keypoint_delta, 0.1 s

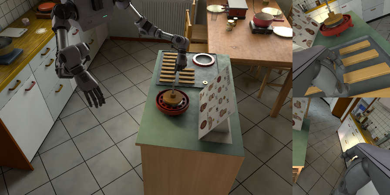R -269 747 829, 0 100 0, 72 0 -70, 96, tips 15 -12 123, 26 105 124, 5 106 125, -16 106 122, -40 102 103. L 200 1092 1501, -25 97 2, -4 -3 100, 20, tips 15 -22 125, 23 -70 125, 5 -44 74, -11 -40 67, -27 -37 59. Base. Camera 1929, -2 67 74, 100 3 0

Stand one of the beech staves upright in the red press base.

R500500500 L500501501501500496501500505t500500500i500500500m500500499r500500500l500500500
